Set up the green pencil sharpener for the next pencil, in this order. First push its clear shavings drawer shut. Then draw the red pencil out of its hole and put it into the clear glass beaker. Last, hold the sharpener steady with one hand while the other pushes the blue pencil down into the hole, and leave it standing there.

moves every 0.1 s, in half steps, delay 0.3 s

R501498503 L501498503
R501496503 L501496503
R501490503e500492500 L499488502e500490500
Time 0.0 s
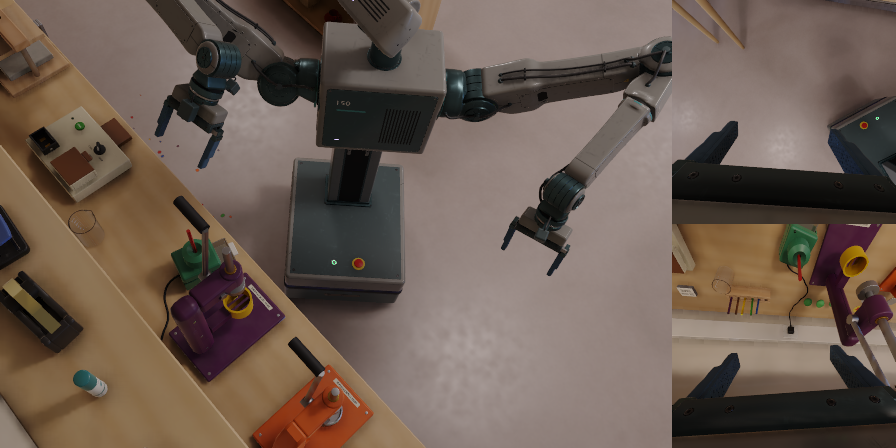C564 R435779419459576450580504440110e407742521 L637829382492593465421515559110e697747466

R499478502e498484499 L499478502e498478499
R499468502e497472498 L499468502e500468500
R499458502e498462499 L499458502e501460498
R501450503e502450501 L501448503e500452500
R501440503e508440506 L501440503e498444503
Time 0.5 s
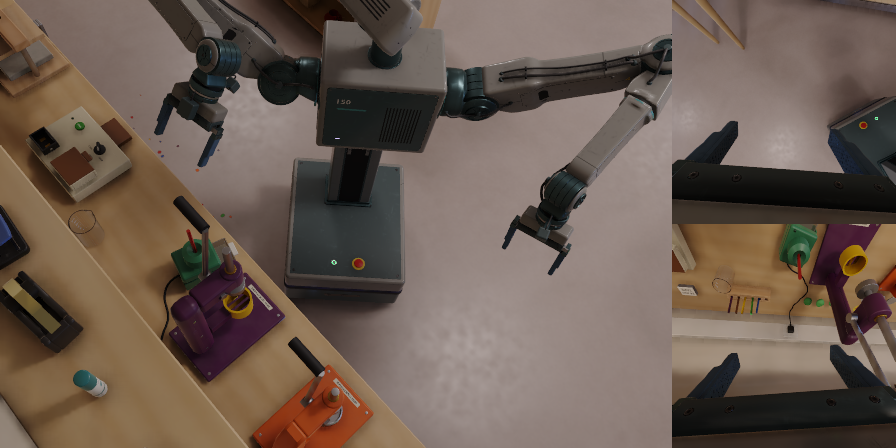C564 R435776419459576450580504440110e407741521 L637827382492593465421515559110e696746466

R501434503e515434510 L501434503e497440505
R501438503e510440507 L501440503e498444503
R501446503e502448501 L501444503e500448500
R501450503e497452498 L499448502e501450498
R499446502e502448501 L499444502e500446500
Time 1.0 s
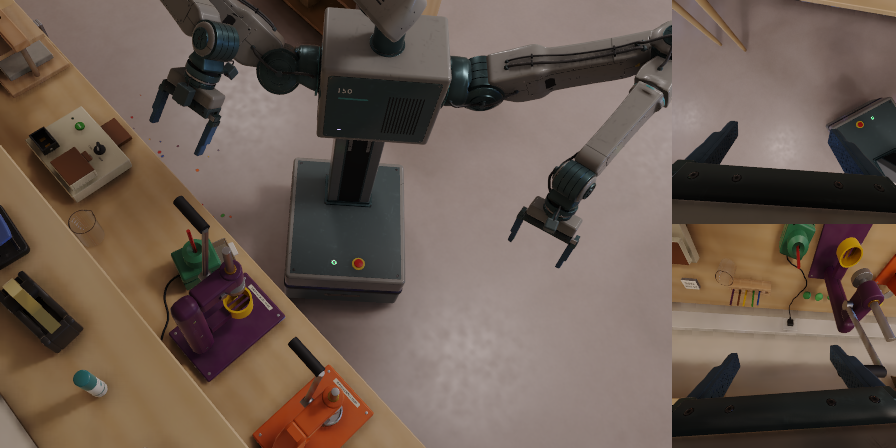C564 R435764419459576450580504440110e409729522 L637815382492594466421515559110e696735466

R499446502e500450500 L499446502e500448500
R499446504e502448501 L501446503e500448500
R499448504e498452499 L501450503e501452498
R501450503e497452498 L501450503e501452498
R499448502e498450499 L499448502e501450498
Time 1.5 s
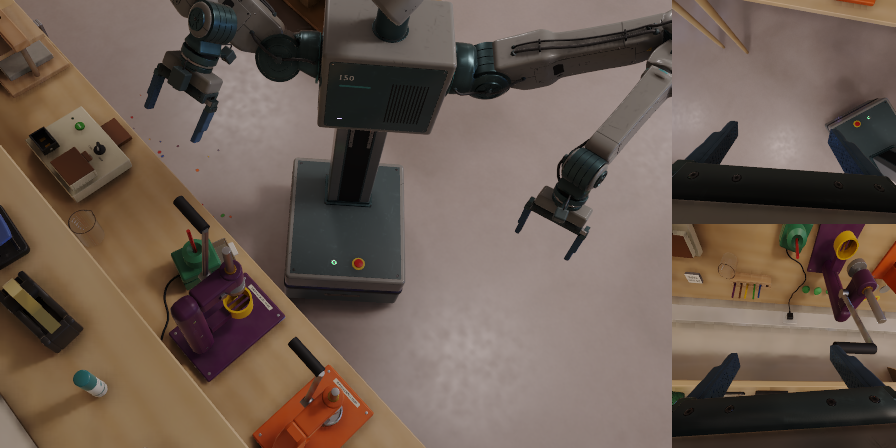C564 R435753419459576450580504440110e409717522 L637803382492594466421515559110e696723467

R499446502e502448501 L499446502e500448500
R501448503e502450501 L499446502e500450500
R501448503e502448501 L501446503e500450500
R501450503e498452499 L501448503e500452500
R501448503e500452500 L501448503e500450500
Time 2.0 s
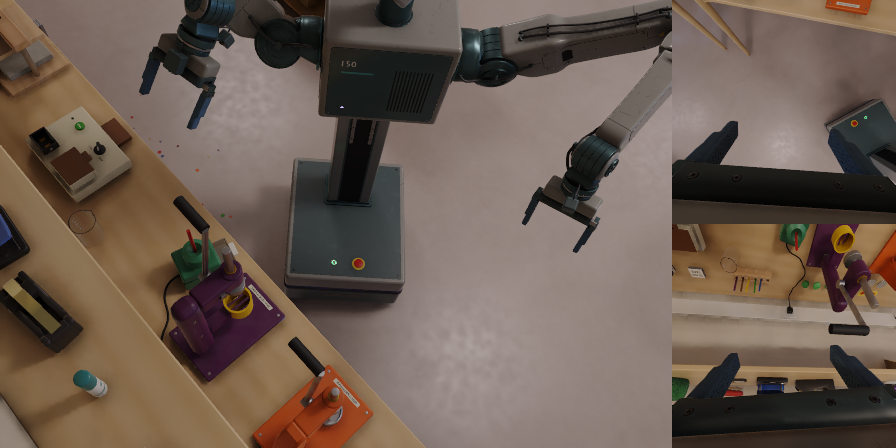C564 R435740419459576450580504440110e409703523 L637791382492594466421515559110e696709466

R501448503e500452500 L499450502e500450500
R501448503e500450500 L499448502e500450500
R499448502e500450500 L499448502e500450500
R498450503e498452499 L501448503e500452500
R499450504e498454499 L501450503e500454500
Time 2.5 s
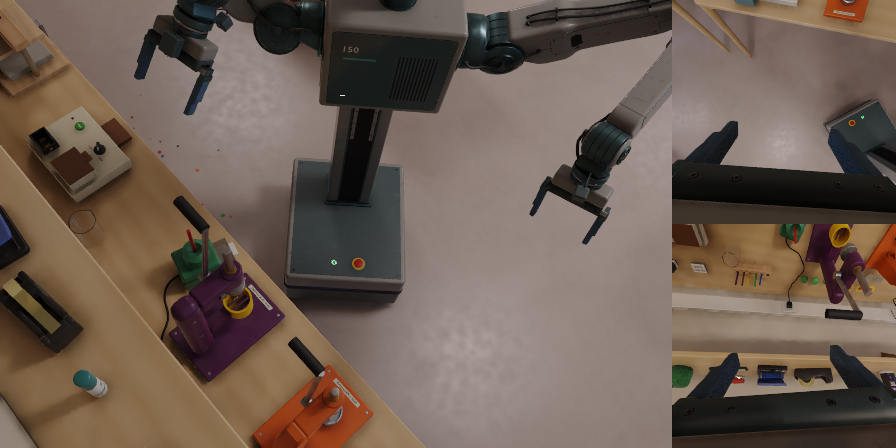C564 R435730419459576450580504440110e409694523 L637781382492593466421515559110e696700466

R501450503e498454499 L501450503e501452498
R501450503e497452498 L499450502e501452498
R501452503e495454497 L499452502e501452498
R501456503e488460492 L499456502e502456497
R499464502e485470490 L501464503e505464496
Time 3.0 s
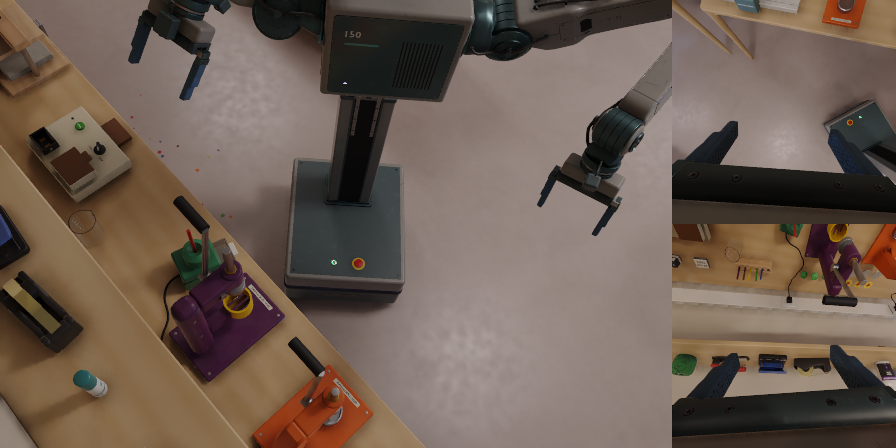C564 R435719419459576450580504440110e409684523 L637770382492594466421515559110e696689466

R499476502e488480492 L499474504e504476498
L498486503
R499494504
hold
hold
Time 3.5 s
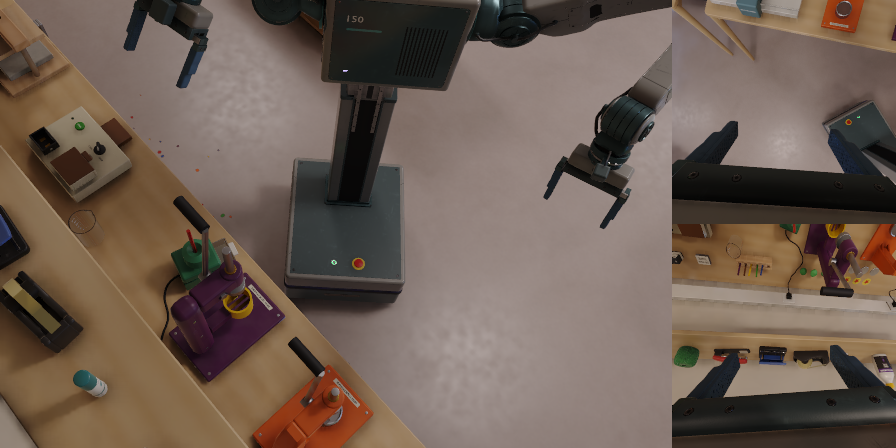C564 R435712419459576450580504440110e407675521 L637762382492594466421515559110e697681466

R501496503
L501496503
R502500501
R517516492502496489500
R537538481507490478500
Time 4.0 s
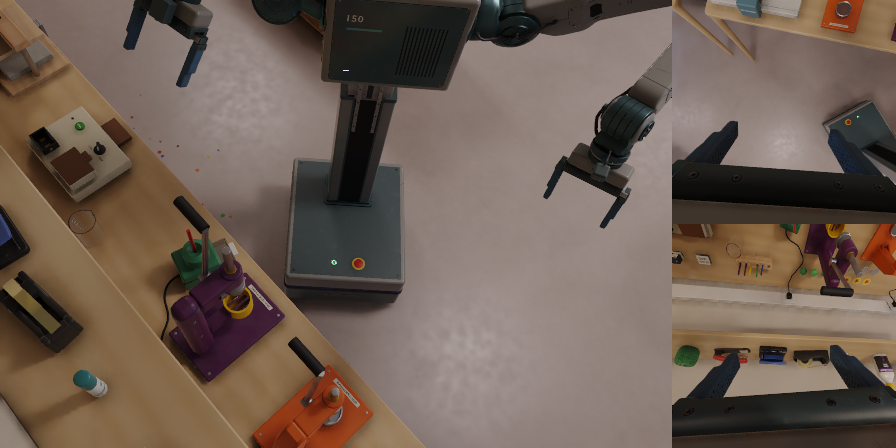C564 R435711419459576450580504440110e407675521 L637762382492594466421515559110e696679466

R561564466512482465500
R577582458514478454500
R591592458515480445500
R599592463517482439497
R604588474519486436500
